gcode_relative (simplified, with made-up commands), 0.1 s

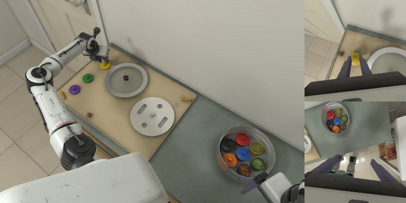R 416 -145 1155, 0 0 -100, 0 -100 0, 128. L 294 823 850, 24 31 -92, 79 -61 0, 30. Base. Camera 155 -80 1808, 22 48 -85, 89 -46 -3

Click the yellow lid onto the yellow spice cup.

T2 G91 G1 X0.2 Y0.9 Z-2.0
